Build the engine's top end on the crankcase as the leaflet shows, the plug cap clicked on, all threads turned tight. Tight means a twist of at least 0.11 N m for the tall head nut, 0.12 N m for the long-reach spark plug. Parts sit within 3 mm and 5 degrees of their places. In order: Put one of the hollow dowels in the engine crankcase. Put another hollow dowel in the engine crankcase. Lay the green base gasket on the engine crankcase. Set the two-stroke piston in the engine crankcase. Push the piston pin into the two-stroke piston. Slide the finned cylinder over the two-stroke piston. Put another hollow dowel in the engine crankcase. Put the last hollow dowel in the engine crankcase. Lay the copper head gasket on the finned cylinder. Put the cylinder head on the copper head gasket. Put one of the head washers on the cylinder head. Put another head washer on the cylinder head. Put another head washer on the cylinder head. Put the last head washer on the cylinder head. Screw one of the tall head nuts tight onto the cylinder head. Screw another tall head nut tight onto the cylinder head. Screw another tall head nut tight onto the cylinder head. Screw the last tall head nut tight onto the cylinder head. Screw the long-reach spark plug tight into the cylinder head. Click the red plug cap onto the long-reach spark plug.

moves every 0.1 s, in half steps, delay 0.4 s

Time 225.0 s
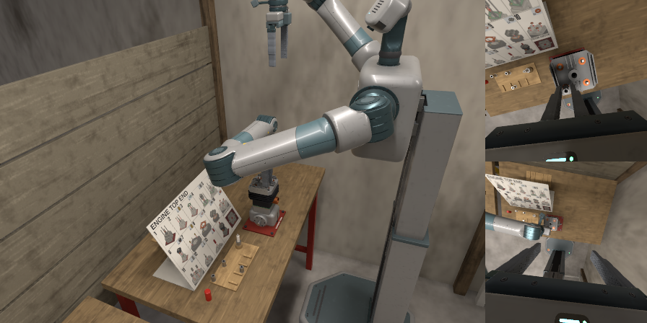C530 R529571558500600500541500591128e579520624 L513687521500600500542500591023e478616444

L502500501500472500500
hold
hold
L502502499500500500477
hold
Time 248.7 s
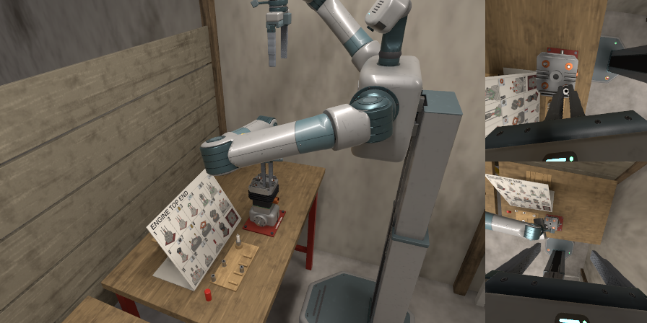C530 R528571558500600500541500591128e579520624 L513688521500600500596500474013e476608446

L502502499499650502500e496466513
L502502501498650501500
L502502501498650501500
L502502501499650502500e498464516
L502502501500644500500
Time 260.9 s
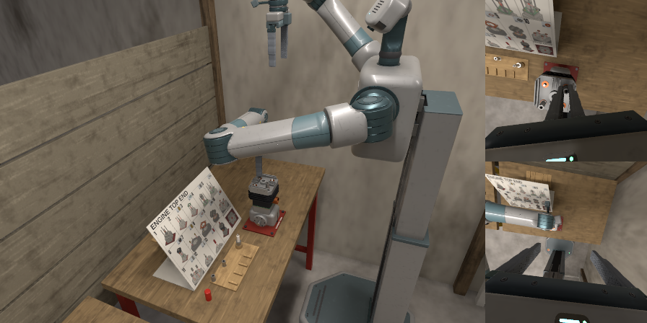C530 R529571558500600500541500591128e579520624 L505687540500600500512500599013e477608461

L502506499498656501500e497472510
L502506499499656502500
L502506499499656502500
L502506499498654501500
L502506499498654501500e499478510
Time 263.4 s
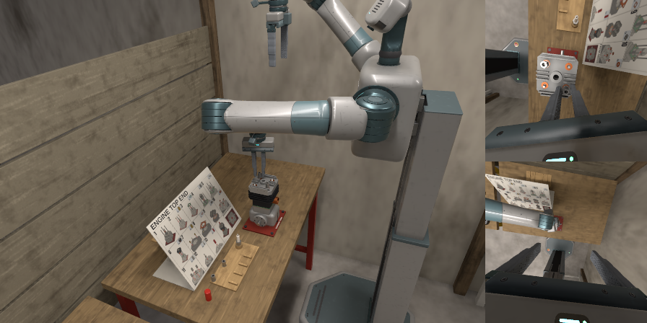C530 R528571558500600500541500591128e579520624 L505688540500600500401500516023e476587468

hold
L502500501500456500500
L502500499500410500500
L502500499500372500500
L502502499500356500500
L502502499500350500500e499518496
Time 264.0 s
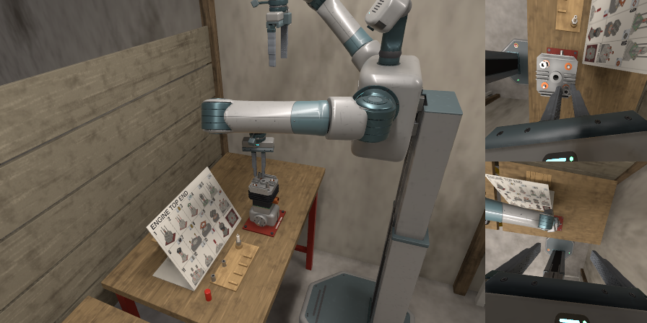C530 R529571558500600500541500591128e579520624 L506687540500600500401500517023e476587468

L502502501500348500500
L500500500500346500500
L502500501502346501500
L502500499502346501500
L503502497500346500500e500518494
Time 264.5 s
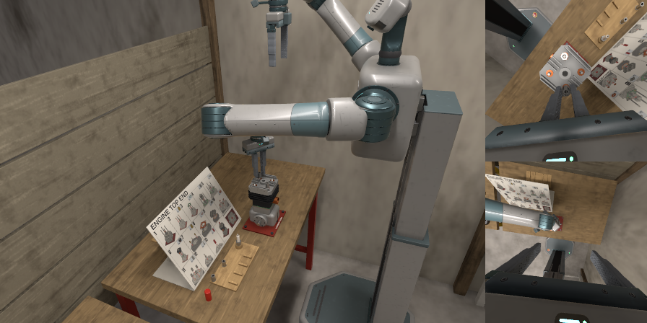C530 R528571558500600500541500591128e579520624 L506687540500600500416500446023e476590467

L502500499500346500500
L502500501500346500500
L502502499500346500500
L502502499502346501500
L501500498502346501500e502522494
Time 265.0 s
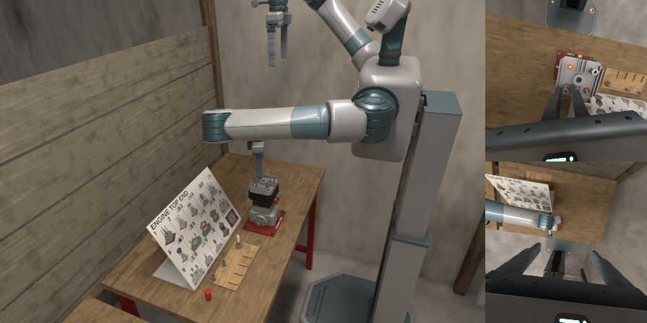C530 R529571558500600500541500591128e579520624 L506687540500600500501500400023e476594465

L502500499502348501500
L502500501502348501500
L502500501500348500500
L502502501500346500500
L502502499500346500500e502522494
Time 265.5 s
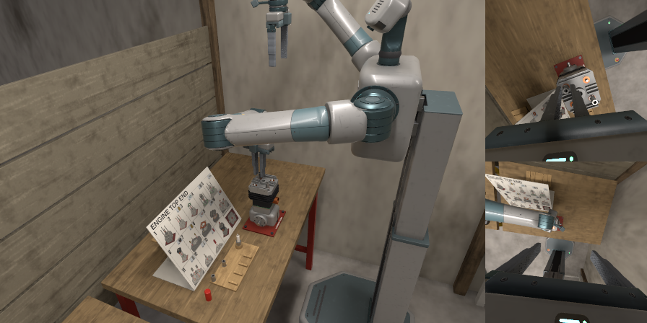C530 R528571558500600500541500591128e579520624 L506687540500600500586500449023e476598464

L501500498500346500500
L502500499502346501500
L502500499500346500500
L502500501500346500500
L502502499500346500500e505528497
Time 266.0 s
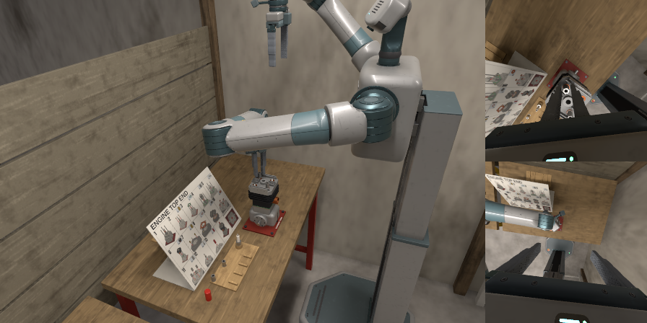C530 R528571558500600500541500591128e579520624 L506687540500600500589500546023e476603463

L502502501500354500500
L502502499499392502500
L502500499499436502500
hold
hold
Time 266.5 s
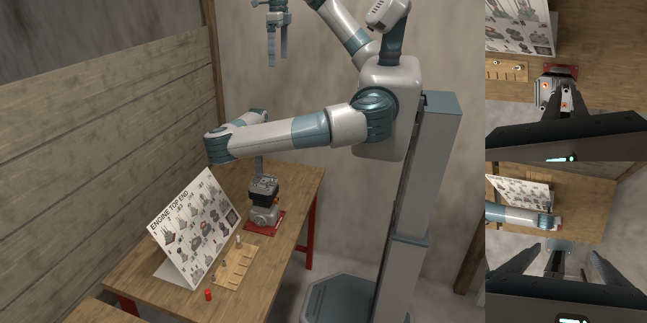C530 R528571558500600500541500591128e579520624 L506687540500600500508500600023e477609461

hold
L502502501500500500477
hold
hold
hold
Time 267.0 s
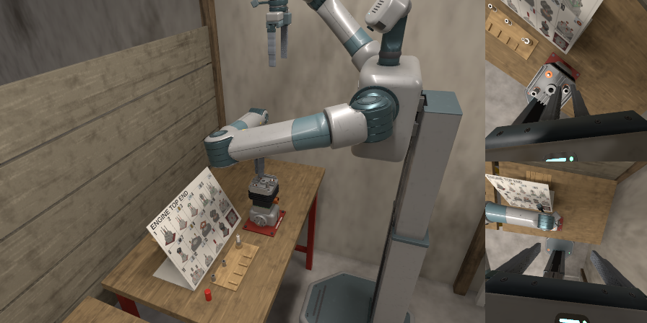C530 R529571558500600500541500591128e579520624 L506687540500600500461500592023e477611461

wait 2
L502502499500544500500
L502502499500590500500
L502502499500628500500
L502502499500644500500e495470503
L502502499500650500500
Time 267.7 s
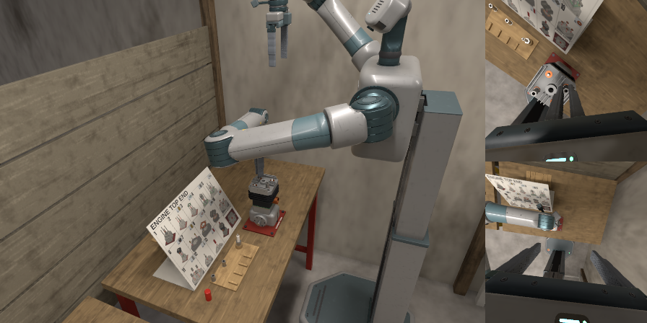C530 R529571558500600500541500591128e579520624 L506687540500600500462500592013e477611461

L502502499500654500500
L502502499498654499500
L502502499498654499500e496470507
L502502499498654499500
L502502499498654499500
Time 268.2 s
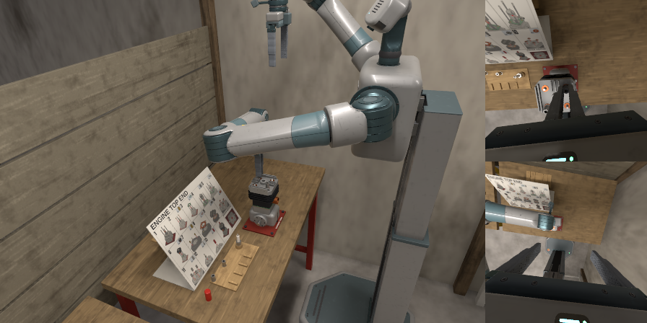C530 R529571558500600500541500591128e579520624 L506687540500600500543500591013e477607462

L501502498498654499500
L501502498499654502500e499472510
L502502499499654502500
L502502499499654502500
L502502499498654501500
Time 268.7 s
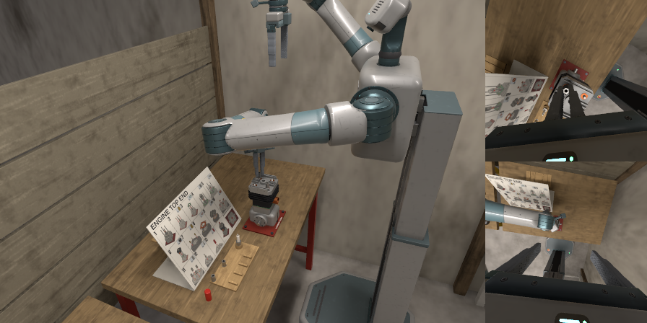C530 R528571558500600500541500591128e579520624 L506687540500600500599500511013e476602463

L502502499498654501500
L502502499498654501500e499474510
L502502499500654500500
L502502499500654500500
L502502499498654499500
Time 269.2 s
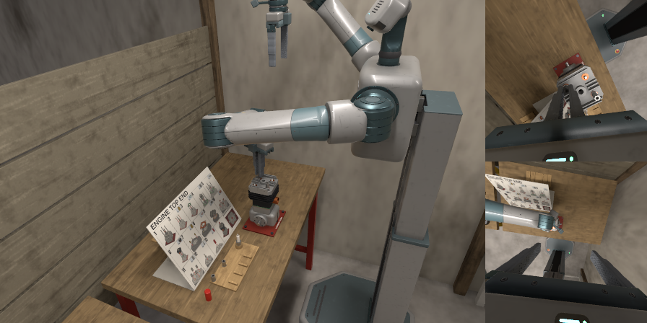C530 R528571558500600500541500591128e579520624 L506687540500600500562500421013e476597464

L502502499498654501500e500478508
L502502499498654501500
L501502498500654500500
L501502498500654500500e502478509
L501502498500654500500
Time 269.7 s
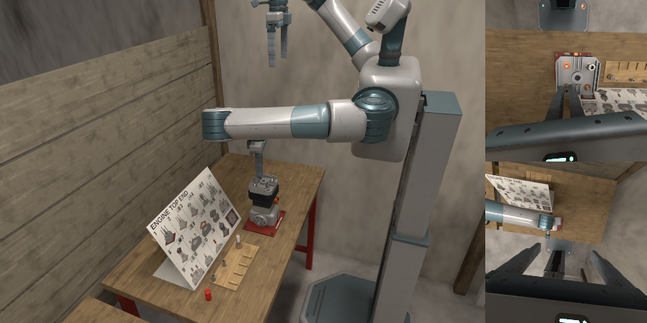C530 R528571558500600500541500591128e579520624 L506687540500600500465500406013e476593466

L501502498499646502500
L501502498499608502500
L501502498499566502510
hold
hold
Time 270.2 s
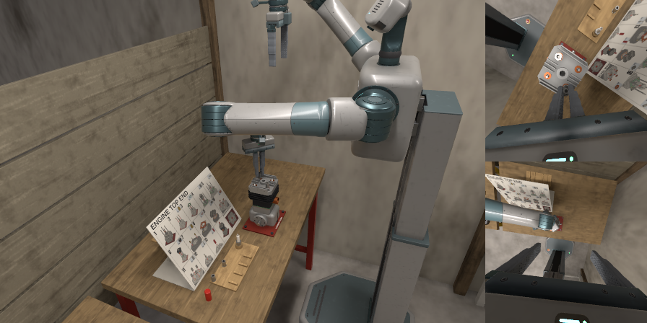C530 R529571558500600500541500591128e579520624 L506687540500600500402500480013e476589467

hold
L502500499500500500500
hold
hold
L502500501500454500500
